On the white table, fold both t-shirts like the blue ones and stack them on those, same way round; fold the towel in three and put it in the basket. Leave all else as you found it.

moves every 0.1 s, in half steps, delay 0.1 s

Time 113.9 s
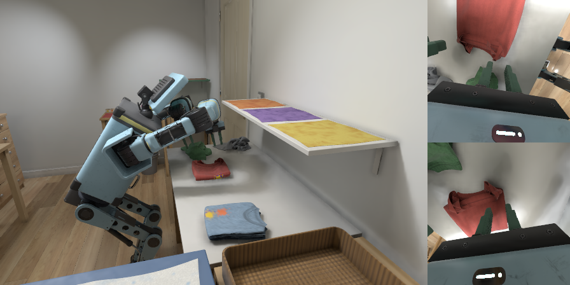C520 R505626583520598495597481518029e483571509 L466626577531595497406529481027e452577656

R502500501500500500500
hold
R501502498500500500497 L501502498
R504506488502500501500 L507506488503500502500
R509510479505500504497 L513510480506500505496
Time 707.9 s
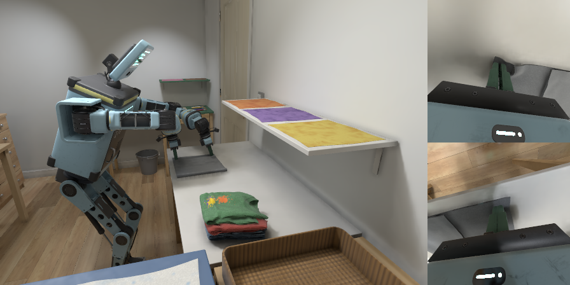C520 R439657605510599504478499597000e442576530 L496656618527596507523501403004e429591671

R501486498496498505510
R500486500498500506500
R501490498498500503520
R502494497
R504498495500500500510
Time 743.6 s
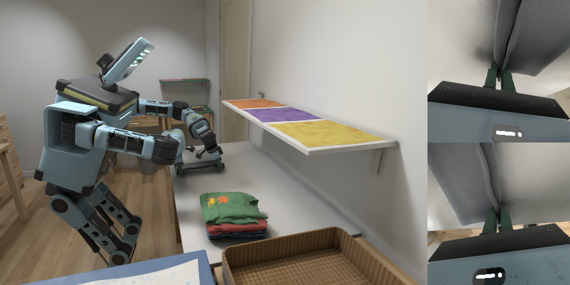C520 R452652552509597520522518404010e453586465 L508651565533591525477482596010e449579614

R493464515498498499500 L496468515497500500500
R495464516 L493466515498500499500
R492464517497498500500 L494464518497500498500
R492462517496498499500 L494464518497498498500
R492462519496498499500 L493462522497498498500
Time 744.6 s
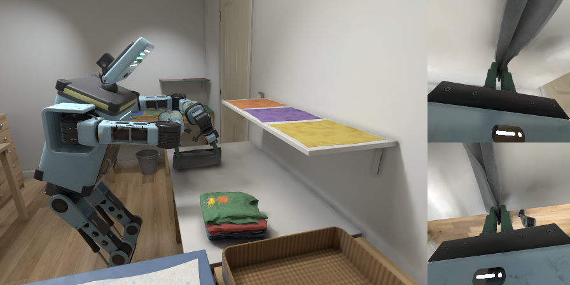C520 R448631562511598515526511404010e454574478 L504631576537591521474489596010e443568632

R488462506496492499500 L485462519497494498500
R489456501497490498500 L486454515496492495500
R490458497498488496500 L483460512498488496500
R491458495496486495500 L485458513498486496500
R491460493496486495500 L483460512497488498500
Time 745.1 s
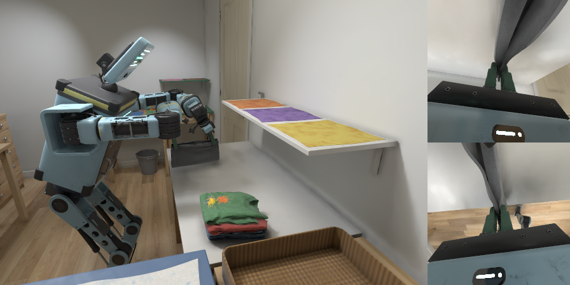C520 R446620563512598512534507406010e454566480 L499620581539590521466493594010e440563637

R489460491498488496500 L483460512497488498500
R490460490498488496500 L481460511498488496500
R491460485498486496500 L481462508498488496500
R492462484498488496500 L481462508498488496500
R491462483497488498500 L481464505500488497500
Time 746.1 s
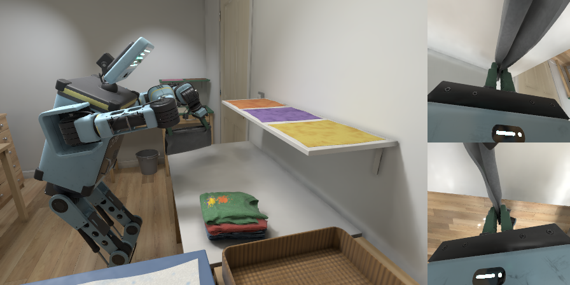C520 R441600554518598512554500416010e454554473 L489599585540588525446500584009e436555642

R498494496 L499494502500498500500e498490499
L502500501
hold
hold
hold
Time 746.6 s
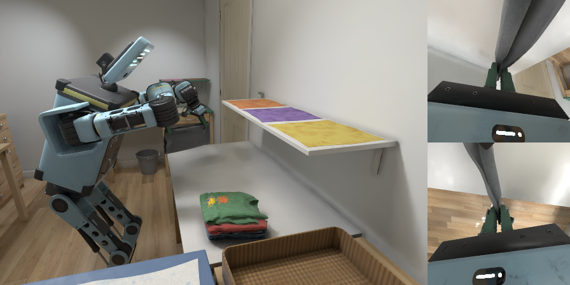C520 R441598553517598512555500417010e453553473 L488598585539588526445500583009e436553642

hold
hold
hold
hold
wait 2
R500482500501500496500 L504484501502500497500
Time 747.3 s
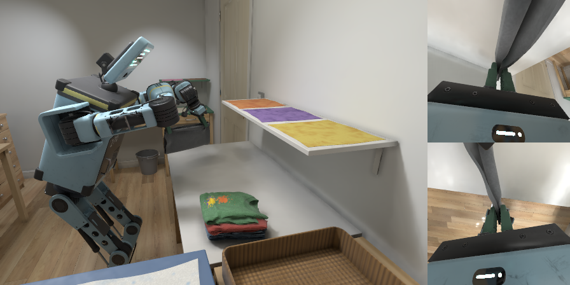C520 R441598553517598512555500417010e453553473 L488598584539588526445500584009e436553642

R504464501502500494500 L507466501504500495500
R504458501504500495500 L507458501503500492500
R503462500504500495500 L507462501503500492500
R503478500 L504478501
L502492501
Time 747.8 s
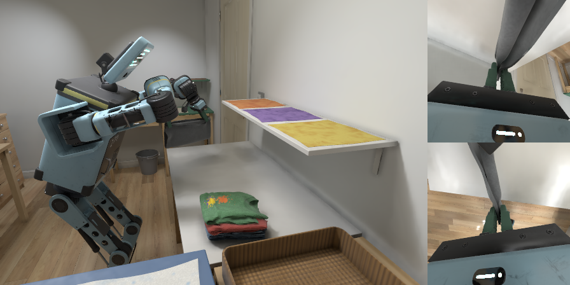C520 R442589553522597514555500416010e452548472 L489589584543586528445501584009e436549640

hold
hold
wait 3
B501499499
B503495494
B505489488
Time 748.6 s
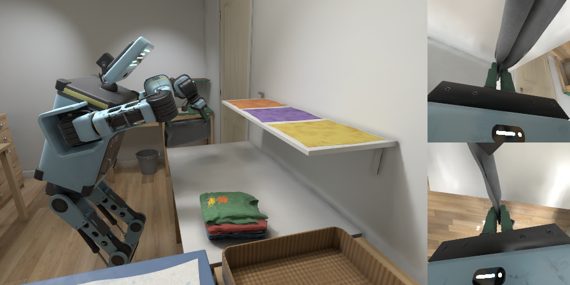C520 R442589552522597514554500416010e453548471 L490589583544586527446501584009e437549639

R501500496 B508482482
B511476477
B513472473
B514469470
B515467467
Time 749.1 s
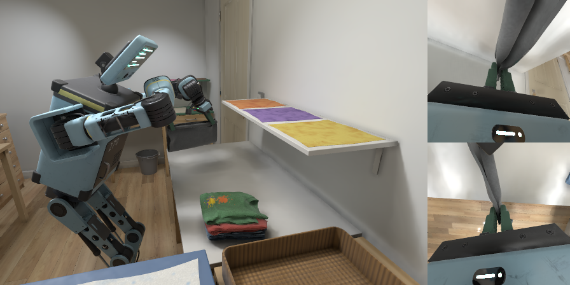C520 R450589531523597512546500411010e453548449 L501589557546586523453501588009e453549618

B515465465
B515465466
R498500499500500500500 B515466467
B515468469
B513472472
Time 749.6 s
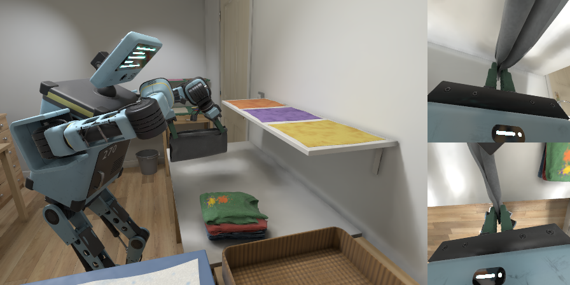C520 R457589499524597509535500406009e449548418 L511589519548586517465501594009e471549585

B510477477
B508482482
B506488487
B503494493
B503496494
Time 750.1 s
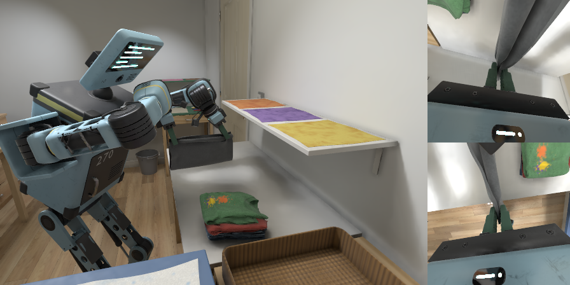C520 R459589484525597508529500404009e446548404 L514589500549586515471500596009e478549569

B508493485
B517485469
B525477454
B531471443
B534467435
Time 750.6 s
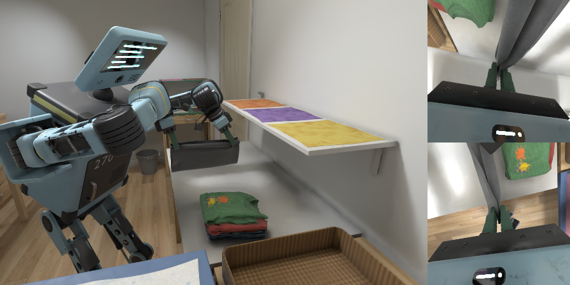C520 R465589461526597504516500401009e441548382 L522589469551586508484501599009e495549542

B535466433
B534467434
B530470440
B525476451
B519483464
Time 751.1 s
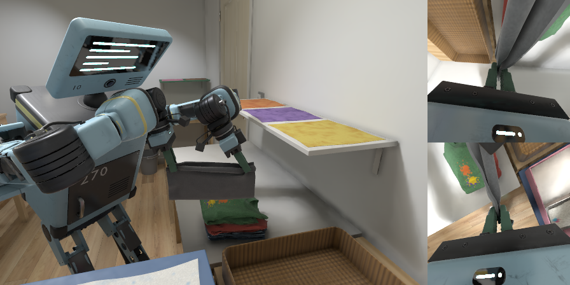C520 R467590417526597498492500400009e426548347 L524589412551586496507500600009e515549490

B510491480
hold
hold
hold
hold
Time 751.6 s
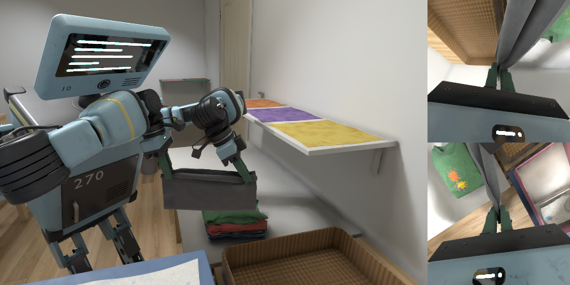C520 R466589412526597497489500401009e423548343 L523589406551586494511501599009e517549482

hold
hold
hold
hold
hold
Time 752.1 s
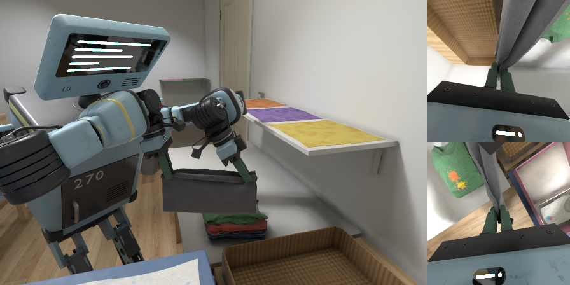C520 R466589411526597497489500401009e423548342 L523589405551586494511501599009e517549482

hold
R500500500 L500500500500500500500
hold
hold
hold
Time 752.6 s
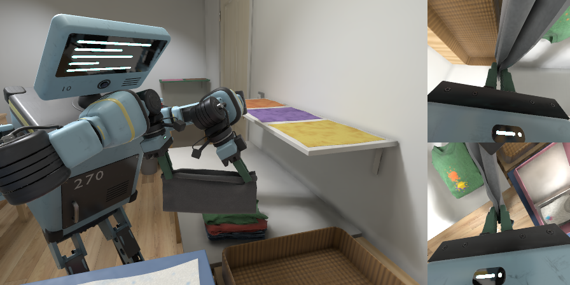C520 R466589411526597497489500401009e423548342 L523589405551586494511501599009e517549482

hold
hold
hold
hold
hold
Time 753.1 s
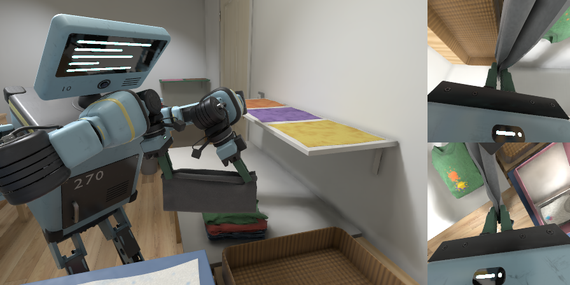C520 R466589411526597497489500401009e423548342 L523589405551586494511501599009e517549482

hold
hold
hold
hold
hold
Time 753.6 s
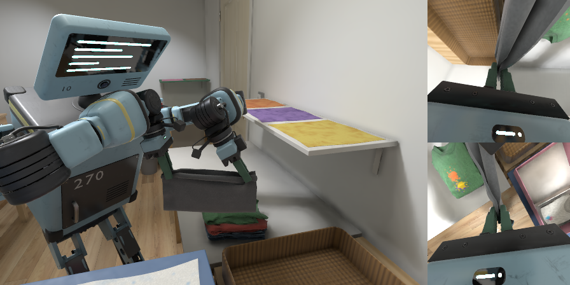C520 R466589411526597497489500401009e423548342 L523589405551586494511501599009e517549482

hold
hold
hold
hold
hold
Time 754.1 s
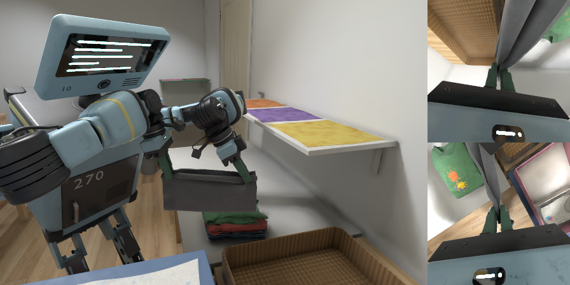C520 R466589411526597497489500401009e423548342 L523589405551586494511501599009e517549482

hold
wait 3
R505500486500498500500 L507500488
R511500473 L511500476501498498500
R513502467500498500500 L514502468
R514500465500496500500 L517502468500498497500
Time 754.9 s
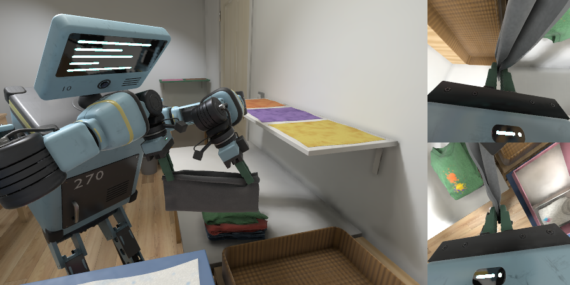C520 R468590407526597497490500400009e421549340 L525589400551586495509500600009e517549478

R514500465500496500500 L519502472
R517500465501496498500 L519500472498498499500
R520502465 L522500469500496497500
R521502460500496500500 L523500467500496497500
R522502462498496499500 L524502468500496497500
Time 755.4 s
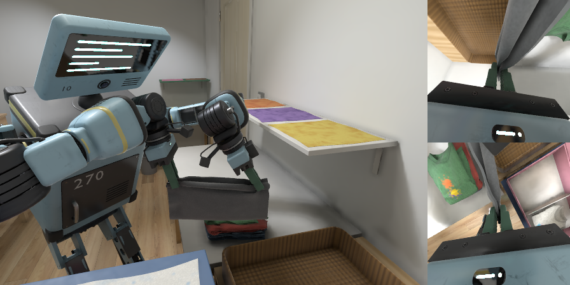C520 R474590397526596499494500400009e417552334 L530589392553585497506500600009e515550470

R524500463498496499500 L526502472
R524500463500496500500 L527502475500498497500
R527502462501496498500 L527502475500496497500
R527502462501494498500 L528502476500496497500
R528502464498494499500 L530502478500494497500
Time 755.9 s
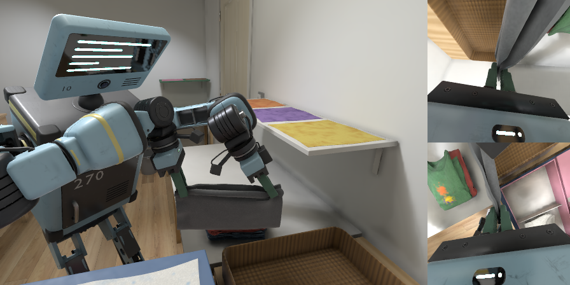C520 R481590386527596500498500400009e414554331 L537590385554584499502500600009e513551463

R531500463498494499500 L533500480500492497500
R532502462500492497500 L533500480501492496500e487496475
R533502460500490497500 L535502481499492494500
R535502461501490498500 L535502481498492496500
R537502465501490498500 L536504483500490497500
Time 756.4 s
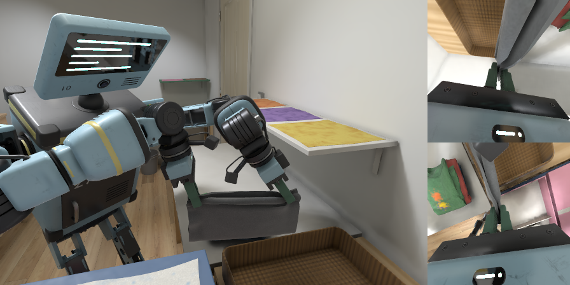C520 R490591376529596502506501400009e413556330 L547590380556583503495500600009e510551455

R539500467500490497500 L539502485501490496500
R539500469500490497500 L539502489501492496500
R540502475498490499500 L538502494500490497500
R538502484498490499500 L538502497500490497500
R539502489500492497500 L540502501501492496500
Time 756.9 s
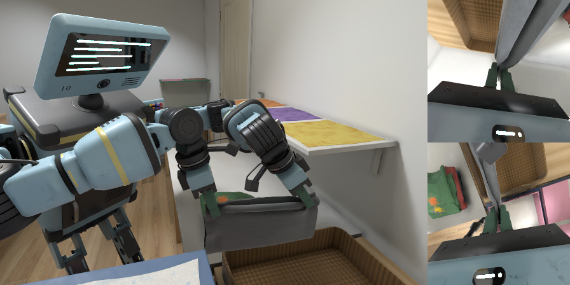C520 R501591369530595505514500401009e417558333 L557591377557582508486500599009e506553447

R541502493500492497500 L540502503499494494500
R539502495498494496500 L539502505499494494500
R538502499499494494500 L539502508501494496500
R538502499501494496500 L539504508501494496500
R538502499500494497500 L539504508501494496500
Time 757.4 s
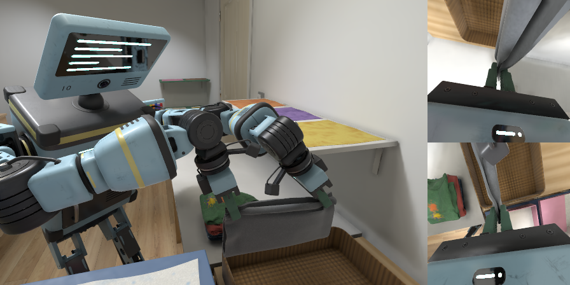C520 R512592367533594507520501402009e422558339 L567592379559580512481500598009e502555442

R539502502500494497500 L538502509502496494500
R538502504500496497500 L537502511501496496500
R533502503500496497500 L534502511501496496500
R519500502 L521502506
hold
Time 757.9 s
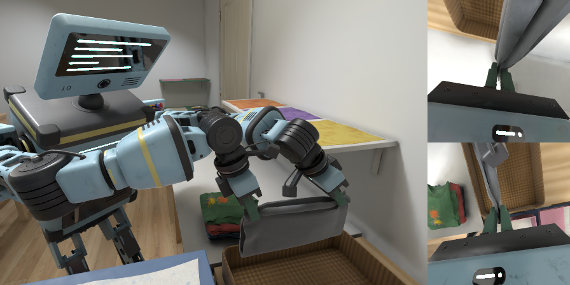C520 R521593368534594508523500403009e428558347 L576592381561578514478500597009e498557436

hold
hold
hold
hold
R500502500 L502502501
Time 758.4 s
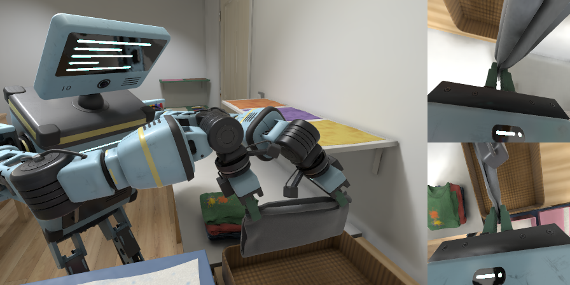C520 R521593368535593508523500403009e428558347 L576592381561578514478500598009e498557436

R500514500e499510494 L502514501500498500500e506516502
R499530502e501528488 L502534501e517538508
R499546502e503544487 L502548501e526556512
R500544500502498501500e503542487 L503542500e523554513
R498540499e501540488 L502540501e520552510
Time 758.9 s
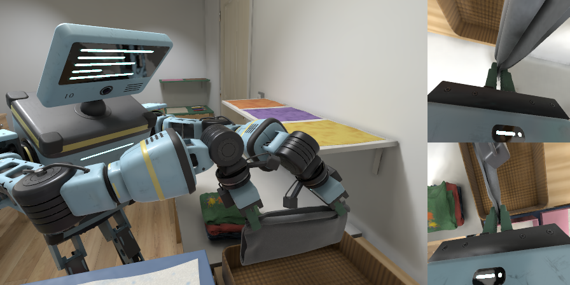C520 R521602368534594509523501403009e429567345 L576602381560578515477499597009e502568438

R497530500e501534488 L499530502e517546508
R497522500e502528491 L500524503e515538507
R499526502e502530491 L502526501e512538504
R499530502e502534491 L502528501e510544503
R499528502e502532491 L502526501e510544503
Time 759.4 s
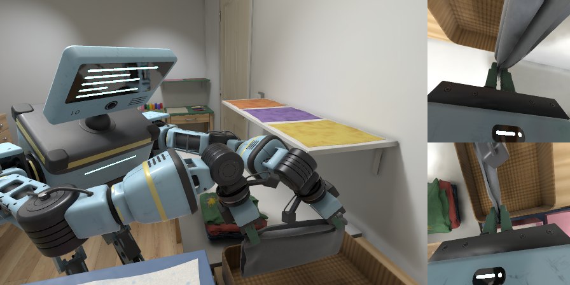C520 R521611368534594509523501403009e429576343 L576611381560578515478499597009e506580440

R500528500498500499500e502534491 L502528501e510548503
R497534500e502540491 L500530503e510554503
R497526500e502536491 L502524501e509550502
Re501520496 L502508501498498496500e505536496
L500496500
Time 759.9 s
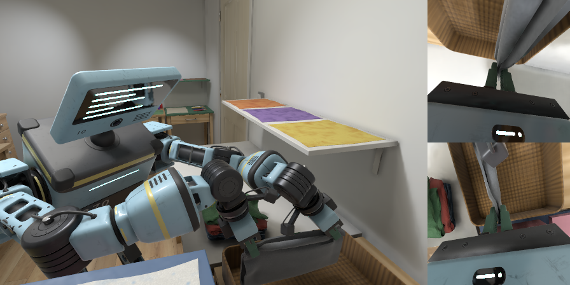C520 R521619368535593509523501403009e430585341 L576618381561578514477500597009e508593440

hold
hold
hold
hold
L502498501500500500500
R497500508 L501498508
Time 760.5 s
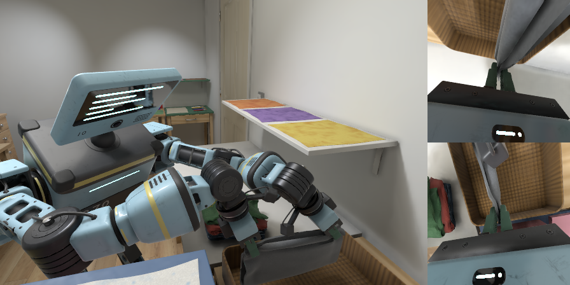C520 R521618368535593509523501403009e430585341 L576618381561578514477500597009e508593440

R496500515499500502500 L500498513
R497500518 L501502518
R497500518499498502500 L501502518499498502500
R497502518498498503500 L501502518
R497502518 L501502518
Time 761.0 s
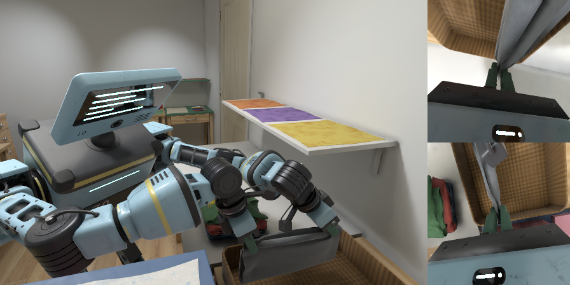C520 R521618371534594508523500403009e431585342 L576618385560579514477500597009e512595445

R498502519 L501502518
R497502518499500502500 L501502518499498502500
R495504516498500503500 L501504516
R498506516 L502504517500500503500
R498508516499498504500 L502508517
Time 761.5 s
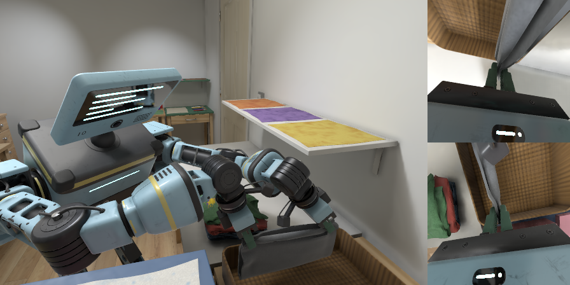C520 R520619376533594507523499403009e432584344 L576619389559580514477500597009e514597450

R496512515 L501512516502498501500
R497516513502500504500 L501514516502498501500
R498518509502500504500 L501514511502500501500
R499516502502500504500 L503516502502500501500
R499514494502498504500 L504514495503498502500
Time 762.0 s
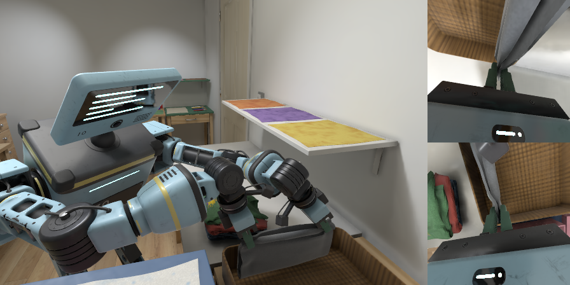C520 R520623379530595508523501403009e433586346 L576622392557581515478498597009e515600452

R500512490502498504500 L504510488503498502500
R501510486503500502500 L505508484503500502500
R501510483503500502500 L505510484
R501510483502498504500 L505510484503498500500
R502510484 L504508485
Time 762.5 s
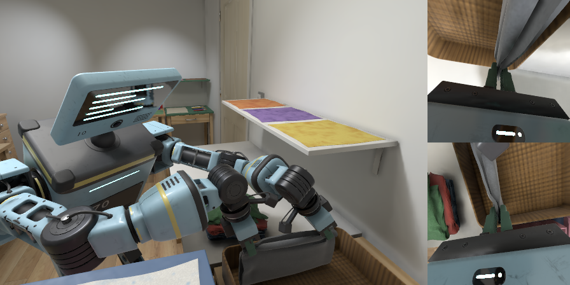C520 R521626375528595511523504403009e434588346 L577626389555582517477495597009e512598445

R501510486500500503500 L505506486501500498500
R500510487 L505508486501500498500
R501510488502500501500 L505508486
R500510487 L505508486
R500508487500498503500 L504506488
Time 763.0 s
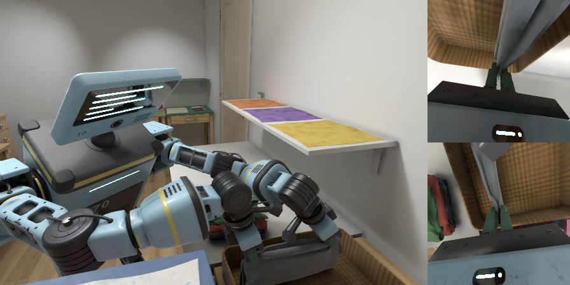C520 R522629372527596512523505403009e433589346 L577628385554582518477494597009e508596440

R501508488 L504506488501500498500
R500508490500500503500 L505504491
L502502494
hold
hold
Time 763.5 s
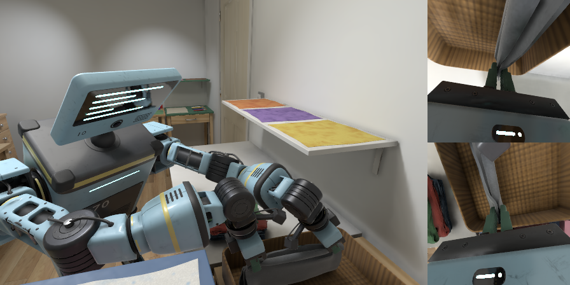C520 R522630369526596512523506403009e434590346 L578630382555582518477494597009e505595436

hold
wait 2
R498500503 L502500504
R494500508502498501500 L498500509 B502501498
R492500514 L495498516502498501500 B505501497
R491500518 L494500524502496501500 B508501495
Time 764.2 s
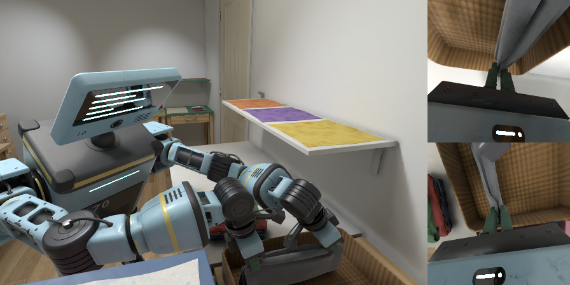C520 R522630370526596512523506403009e434590345 L578630383554582518477493597009e508597438

R488500521499496502500 L491500528501496498500 B511502494
R486500525 L487500533501496498500 B512502492
R485500529502496501500 L486500537500496500500 B513502492
R482500529502496501500 L483500538500496500500 B513502492
R484500528500496503500 L485498536500496500500 B513502492
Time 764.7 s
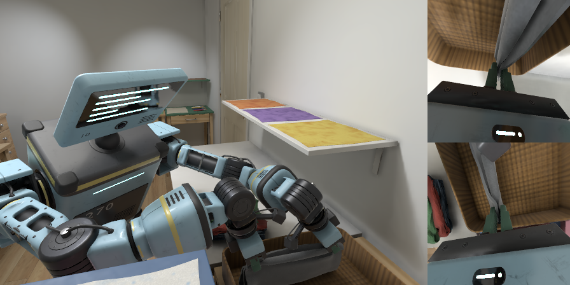C520 R523630369526596512523506403009e436591339 L578630382555582518477494597009e521603443

R484500528500496503500 L487500536500496500500 B512502492
R485500526500496500500 L488500531501496498500 B511502493
R488500521500496500500 L489500527503496500500 B509502494
R491500515 L491498521 B507501495
R491498511 L496498515 B504500497
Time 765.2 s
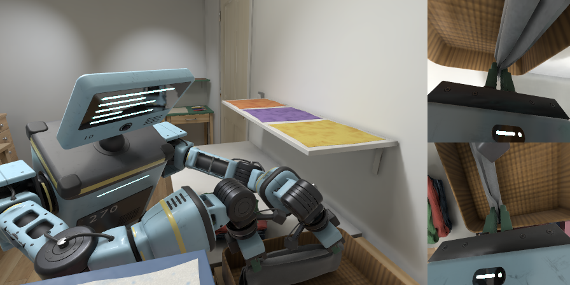C520 R523631369526596512523506403009e437591334 L578630382555582518478493597009e529607444

hold
R496498502
L500498503
hold
hold
R500500500 L500500500500500500500
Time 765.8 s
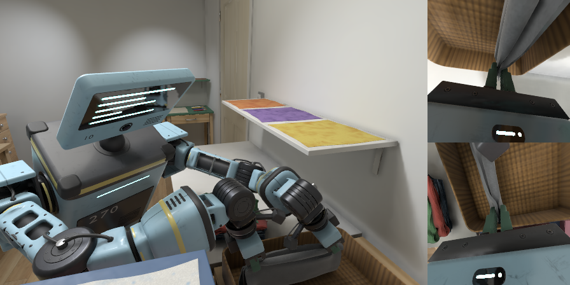C520 R522630369526596512523506403009e437591334 L578630382554582518478493597009e529607444

R500500500 L500500500
R501502496 L502502494
R501506488 L503506487
R502508484500500503500 L502506484500500500500
R503508482 L504508485
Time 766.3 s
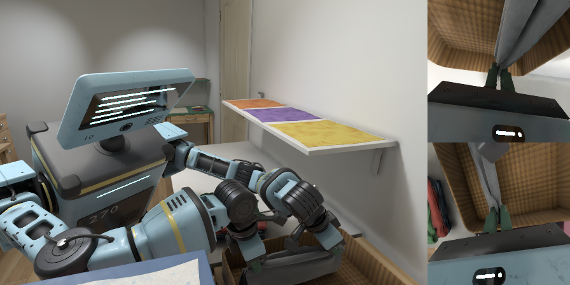C520 R523631367526596512523506403009e438592334 L578631380554582518478493597009e528607442

R504510485500498503500 L505510484500498503500
R504512485500498503500 L503512482
R503512482499500504500 L503512482
R503512482 L505512484500500500500
R504514485500500503500 L505514484499500502500
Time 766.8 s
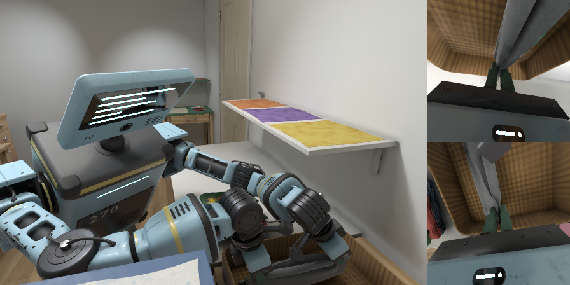C520 R524634363523597511523506403009e438593335 L579634376552583518477493597009e525606437

R502516484499500504500 L502516484499500502500
R503516482498498503500 L503516482496500502500
R503516482496498502500 L505518484
R504518485496500502500 L504520485497500500500
R503520487496500502500 L503520487496500502500
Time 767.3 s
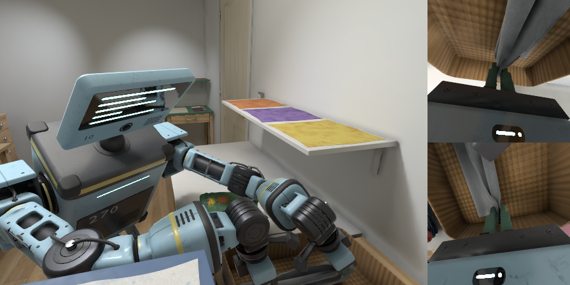C520 R525639358520597509523505403009e439594337 L580639371551584516478495597009e523606433

R503522487495498504500 L503520487496498502500
R503522487 L503520487497498500500
R501520488496500502500 L503520490497500500500
R500520490496500502500 L503522490496500502500
R502520494496500502500 L503520492
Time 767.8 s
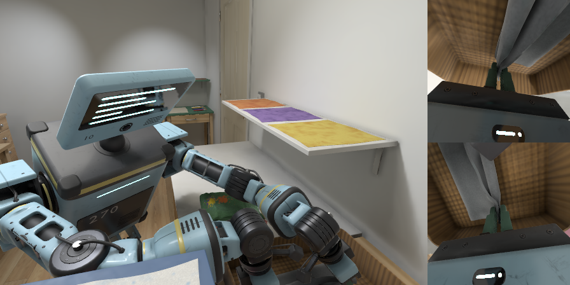C520 R526645355518598506523501403009e440596338 L581645368550586513477498597009e521607430

R503520492496500502500 L503520492497500500500
R502518491496500502500 L502520494496500499500
R499518494498500503500 L502518494
R500518497498498503500 L501516496497500500500
R501516496496498502500 L501516496497500500500
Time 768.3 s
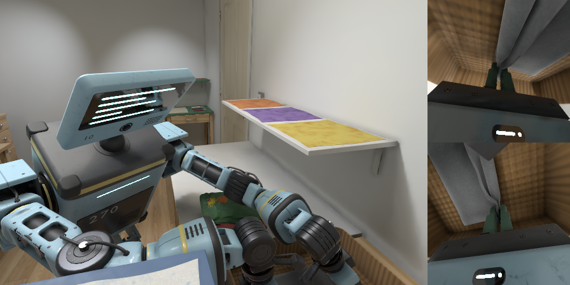C520 R527650353516599503523500403009e441598340 L581650366549586511477501597009e520609429

R500510497
hold
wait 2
L502504501
hold
R501500498500500500510 L500502500499498502504
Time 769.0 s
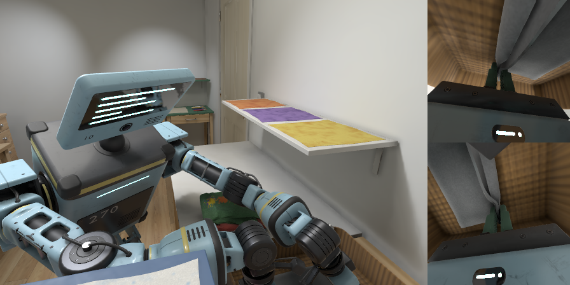C520 R527652353516599502523498403009e441598340 L582651365549586510478502597009e519610429

R500498497497500500500 L501502498497498500500
R500496497 L502500497497500500505
R501496496497500500500 L501498498497500500500
R502498494497500498508 L501498496496500499508
R502498494496500499500 L502498494
